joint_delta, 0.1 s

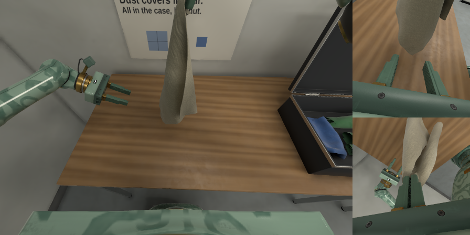R joints 112 13 -58 71 156 -139 -17, 494 -23 465, -1 34 -94, -66 -70 -25, 2. L joints 62 56 -61 90 149 -75 -54, 506 193 176, 2 -87 -50, -100 -3 1, 45. Torso joints 319. Base. Head 0 54. Camera 146 0 545, 58 0 -81, 0 -100 0

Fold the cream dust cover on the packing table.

R500500500500500500499498 B500500500
